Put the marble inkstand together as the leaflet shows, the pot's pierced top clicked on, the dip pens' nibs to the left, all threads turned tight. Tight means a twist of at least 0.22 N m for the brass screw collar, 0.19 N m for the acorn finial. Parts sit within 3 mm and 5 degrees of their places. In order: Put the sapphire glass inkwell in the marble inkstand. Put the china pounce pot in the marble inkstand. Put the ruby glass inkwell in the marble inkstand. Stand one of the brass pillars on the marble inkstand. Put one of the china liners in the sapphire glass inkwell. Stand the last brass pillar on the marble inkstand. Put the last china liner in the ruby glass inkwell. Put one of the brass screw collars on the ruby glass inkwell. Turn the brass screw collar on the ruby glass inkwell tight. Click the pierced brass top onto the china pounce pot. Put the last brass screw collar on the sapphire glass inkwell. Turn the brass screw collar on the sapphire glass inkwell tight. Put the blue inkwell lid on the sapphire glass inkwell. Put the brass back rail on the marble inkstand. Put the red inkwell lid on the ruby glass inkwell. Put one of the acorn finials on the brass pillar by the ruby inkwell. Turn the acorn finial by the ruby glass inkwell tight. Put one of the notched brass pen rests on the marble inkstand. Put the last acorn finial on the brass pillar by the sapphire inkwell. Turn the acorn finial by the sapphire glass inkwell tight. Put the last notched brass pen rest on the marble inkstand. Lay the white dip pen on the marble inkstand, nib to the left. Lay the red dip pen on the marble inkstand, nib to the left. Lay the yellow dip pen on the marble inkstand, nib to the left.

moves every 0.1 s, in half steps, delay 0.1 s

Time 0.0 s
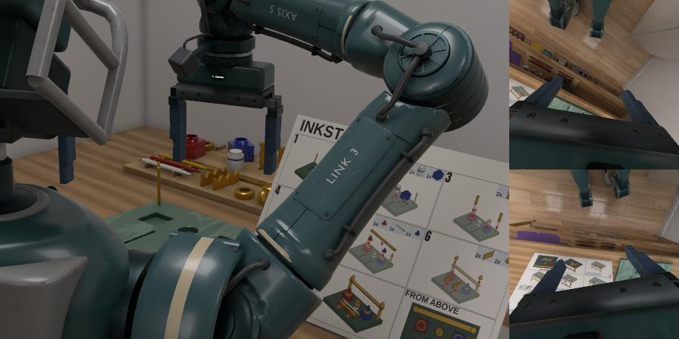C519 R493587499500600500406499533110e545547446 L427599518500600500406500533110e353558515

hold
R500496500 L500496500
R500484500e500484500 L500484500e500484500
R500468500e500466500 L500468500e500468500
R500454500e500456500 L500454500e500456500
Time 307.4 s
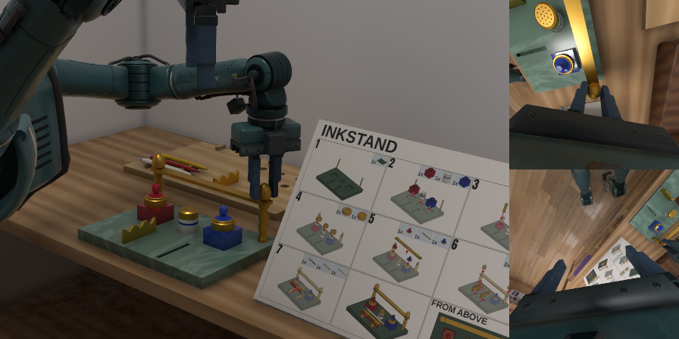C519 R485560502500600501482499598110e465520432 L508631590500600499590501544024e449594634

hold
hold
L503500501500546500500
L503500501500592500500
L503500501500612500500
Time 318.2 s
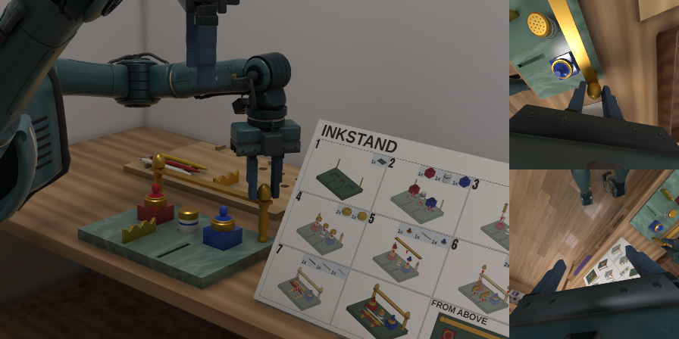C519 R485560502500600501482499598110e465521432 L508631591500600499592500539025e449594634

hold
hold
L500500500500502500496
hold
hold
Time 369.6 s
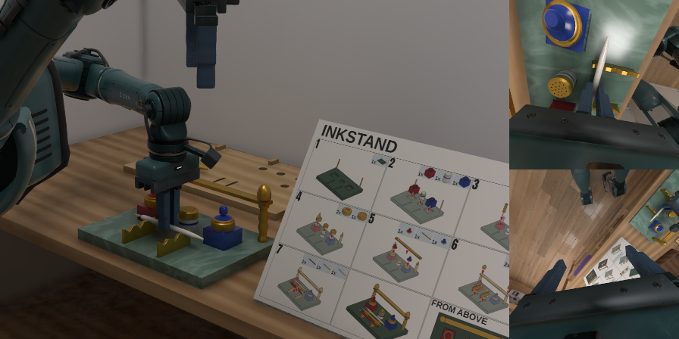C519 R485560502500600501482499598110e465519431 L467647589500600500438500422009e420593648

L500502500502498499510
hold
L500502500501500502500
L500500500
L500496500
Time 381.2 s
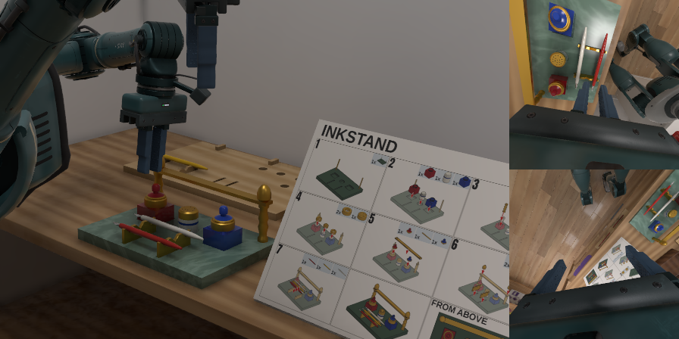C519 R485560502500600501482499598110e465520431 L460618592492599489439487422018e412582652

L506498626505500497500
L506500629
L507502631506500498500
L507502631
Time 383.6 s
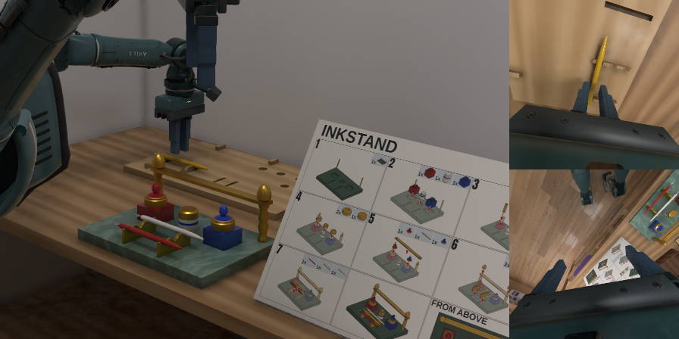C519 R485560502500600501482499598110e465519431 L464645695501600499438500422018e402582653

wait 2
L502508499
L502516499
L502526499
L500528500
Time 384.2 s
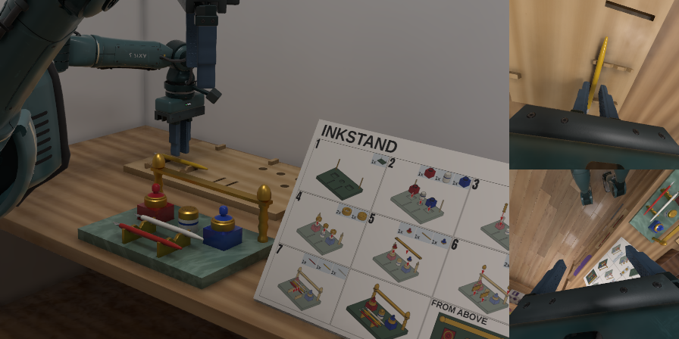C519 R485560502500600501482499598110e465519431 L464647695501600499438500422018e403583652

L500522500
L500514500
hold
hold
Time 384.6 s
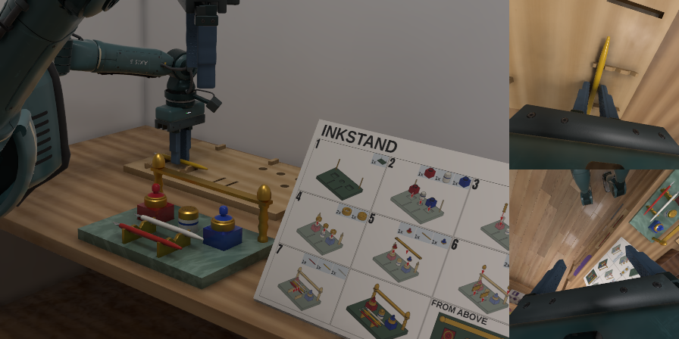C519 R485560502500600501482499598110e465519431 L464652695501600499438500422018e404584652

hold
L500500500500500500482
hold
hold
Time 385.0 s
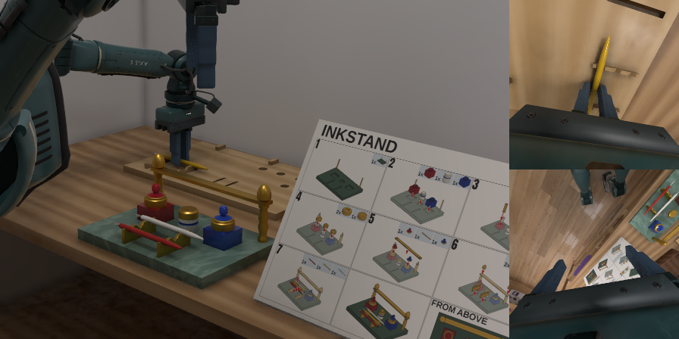C519 R485560502500600501482499598110e465519431 L464652695501600499438499422010e404584652

hold
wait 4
L498494501
L498486501
L498466501502500499500
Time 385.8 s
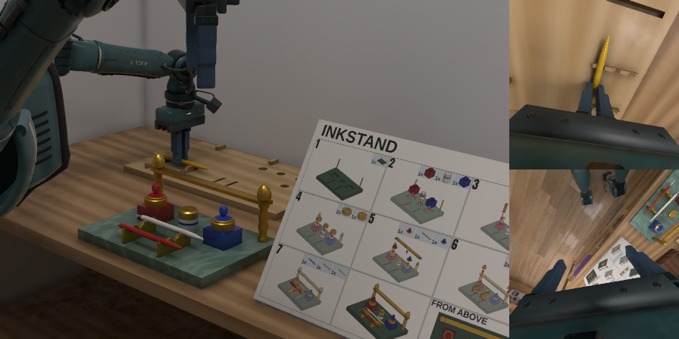C519 R485560502500600501482499598110e465519431 L464651695501600499438500422009e403584652

L499444498
L499416498
L499400496
L498402479
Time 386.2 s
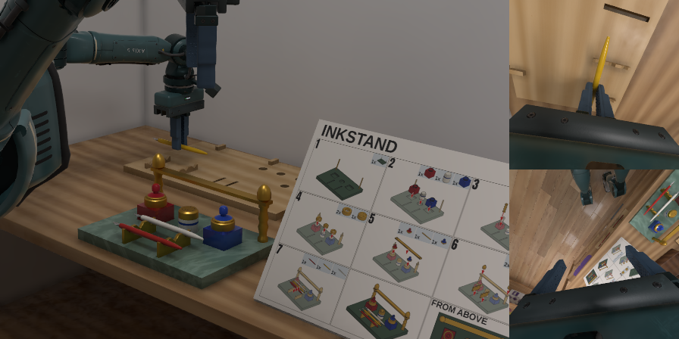C519 R485560502500600501482500598110e465519431 L464637695501600500438501422009e401580653

L500420457
L500450425
L498474397
L497492379
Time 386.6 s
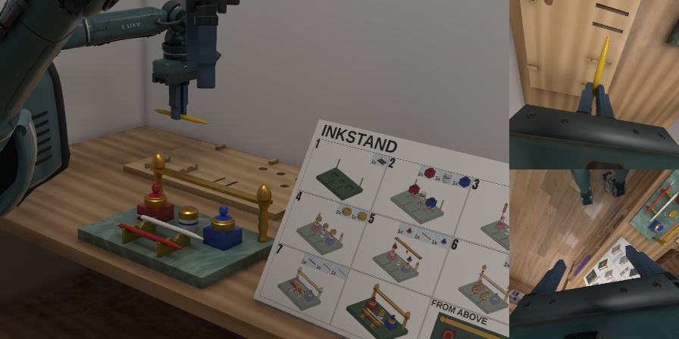C519 R485560502500600501482500598110e465519431 L463623684501600501437501422009e393575653

L497498371
L499502370
L499502370
L499502370
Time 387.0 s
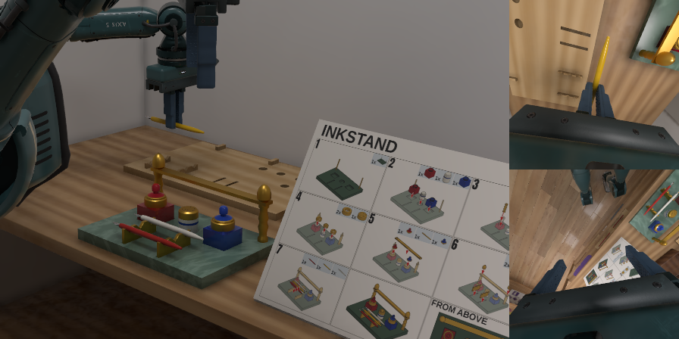C519 R485560502500600501482500598110e465519431 L463622658501600501437501422009e388572652

L499502370
L499502367
L499502367
L499502367
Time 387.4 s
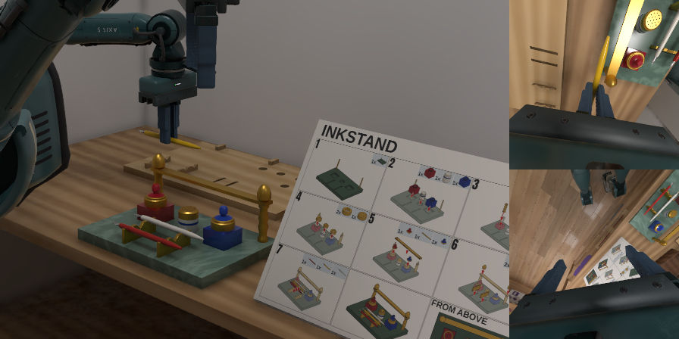C519 R485560502500600501482500598110e465519431 L463622632500600501437501422009e392575652

L499502370e568530504
L499500370e585528500
L498502373e599534493
L499508382
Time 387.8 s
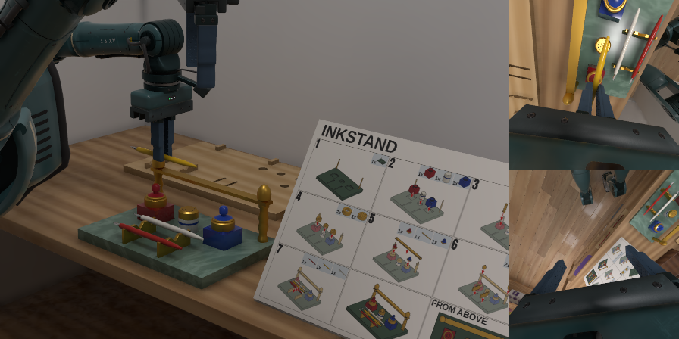C519 R485560502500600500482500598110e465520431 L462622605500600501437501422009e409581652

L498520395
L500540425
L498558455
L498570479
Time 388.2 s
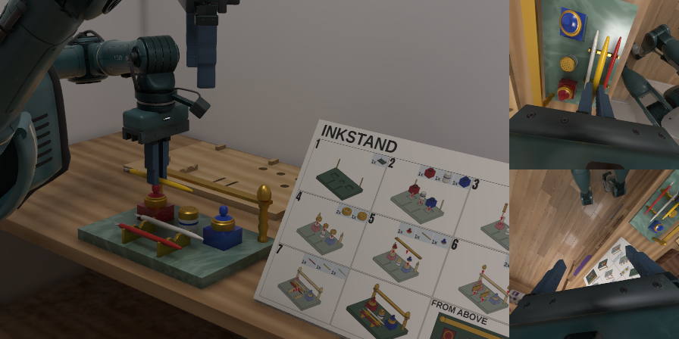C519 R485560502500600501482499598110e465520432 L463628586500600501437501422009e424589648

L500572493
L500556500
L500536500
L500516500
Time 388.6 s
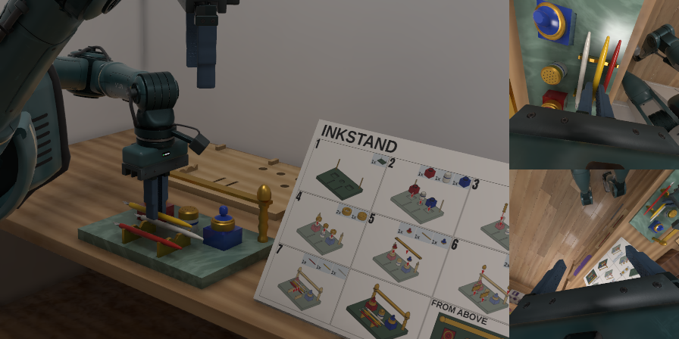C519 R485560502500600501482499598110e465520432 L463641585500600501438501422009e423593648

hold
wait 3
L501502502
L501504502498500501500
L503508501498498501500
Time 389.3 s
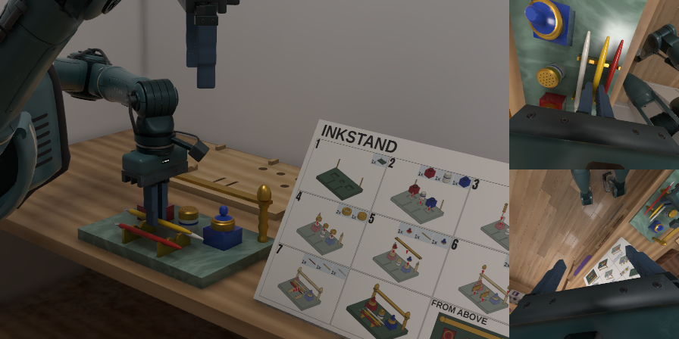C519 R485560502500600501482499598110e465520432 L463643585500600501438501422009e422594648

L502508499
L502510499
L502510499
L502510499
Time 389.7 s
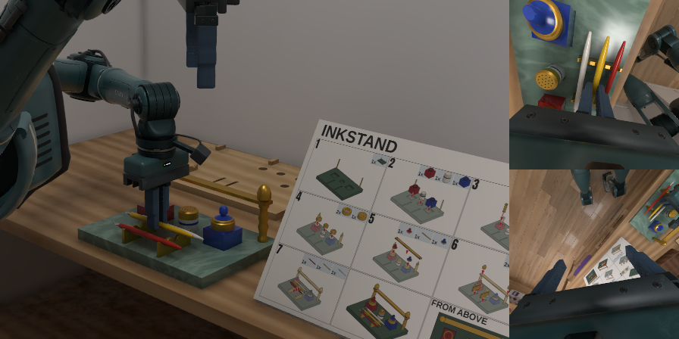C519 R485560502500600501482499598110e465520432 L463644585500600500438500421009e422594648

L500510500
L500510500
L500508500
L500506500
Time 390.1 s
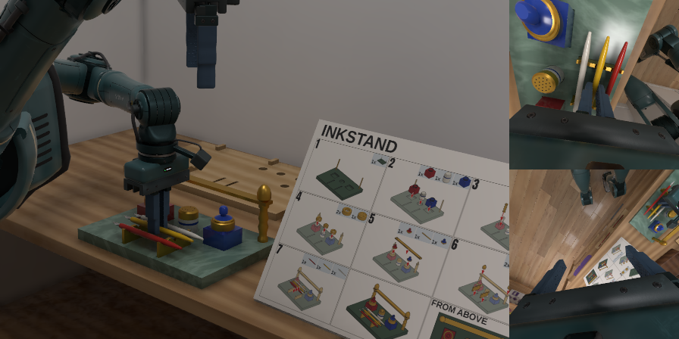C519 R485560502500600501482499598110e465520432 L463647584500600500438500421009e422595647

hold
hold
hold
hold
L500502500500500500510
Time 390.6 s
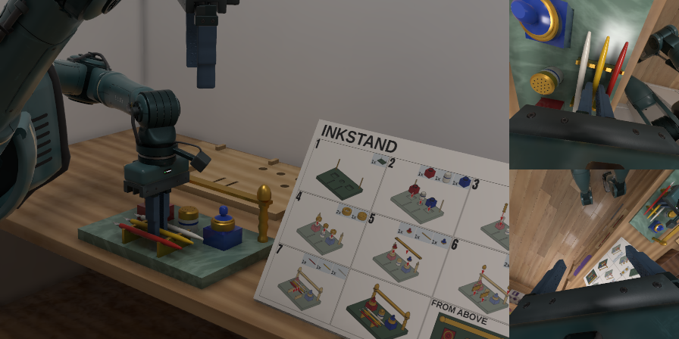C519 R485560502500600501482499598110e465520432 L463647584500600500438500421009e422595647

hold
hold
hold
L500496500
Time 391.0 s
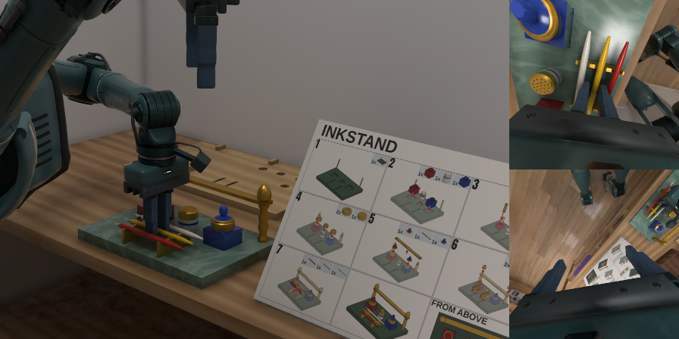C519 R485560502500600501482499598110e465520432 L463647584500600500438500421019e422595647

L500492500
L500482500
L500468500
L502450499
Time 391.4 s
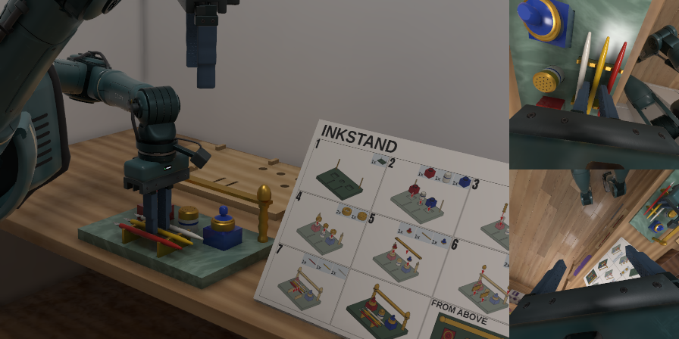C519 R485560502500600501482499598110e465520432 L463643584500600500438500421019e422594648

L509436496
L523424491
L540418485e557478481
L555414477499500503540e571454476
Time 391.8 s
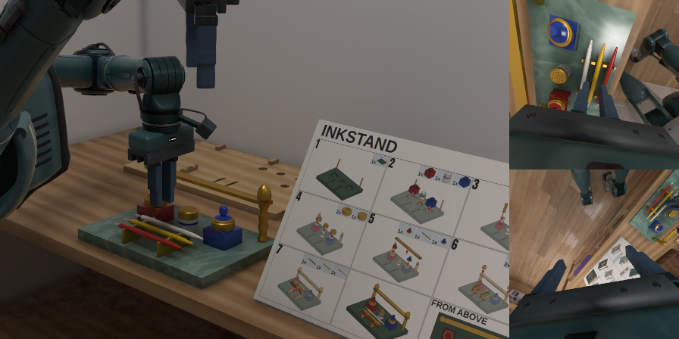C519 R485560502500600501482500598110e465520431 L468628583500600500438500422019e430590646

L569412473499500503540e576426473
L573416472500500500540e569420470
Re498500501 L569420473502500499540e558418468
L553438478500500500540e538432474
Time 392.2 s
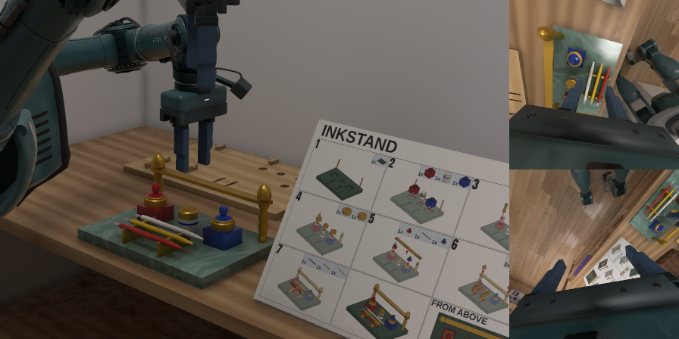C519 R485560502500600500482500598110e465519431 L481611577499600500438499422051e444574640

L538456484499500498540
L522478493499500498540
L508492497500500500540
L502498499500500500532
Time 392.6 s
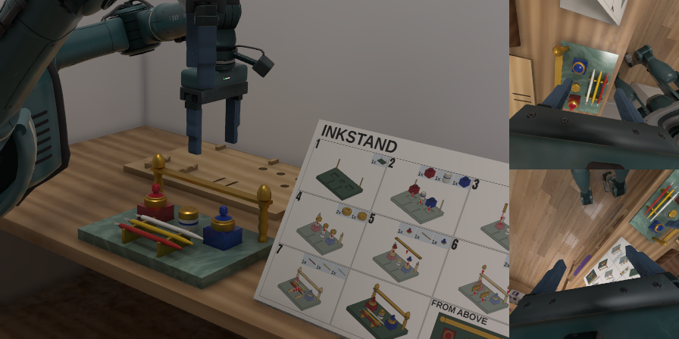C519 R485560502500600501482499598110e465519431 L487604575499600500438499422087e448569637

L500500500
hold
hold
hold
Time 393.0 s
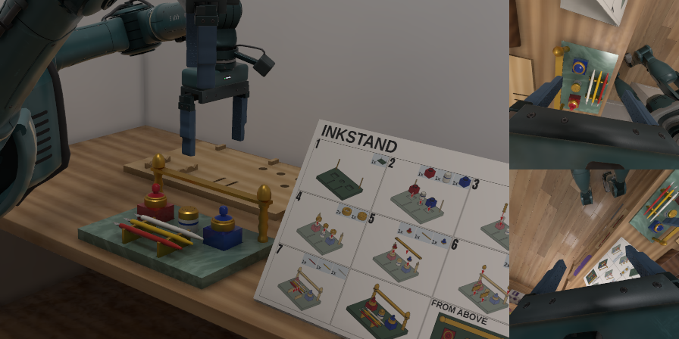C519 R485560502500600501482499598110e465519431 L487604575499600500438499422110e448569637

hold
hold
hold
hold
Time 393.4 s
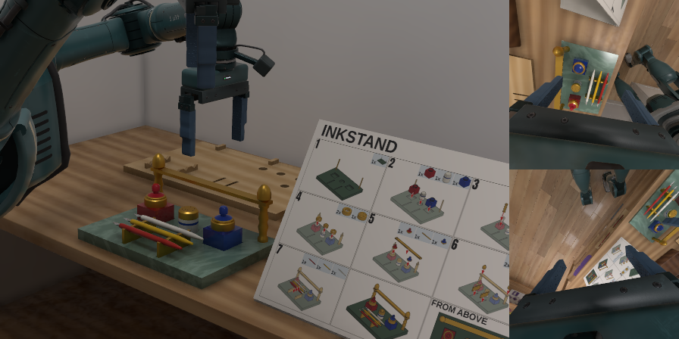C519 R485560502500600501482499598110e465519431 L487604575499600500438499422110e448569637

hold
hold
hold
hold
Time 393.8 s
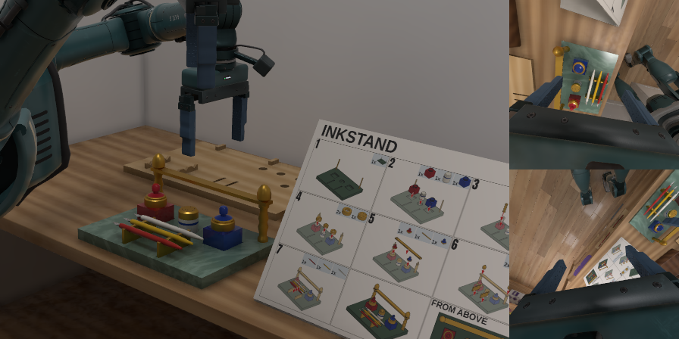C519 R485560502500600501482499598110e465519431 L487604575499600500438499422110e448569637

done
